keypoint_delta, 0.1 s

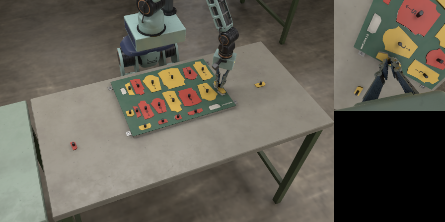R 279 1181 1208, 0 100 0, -93 0 37, 11. Base. Camera 1222, 1 76 66, 100 -2 0

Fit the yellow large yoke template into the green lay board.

R499501500491499504510499496
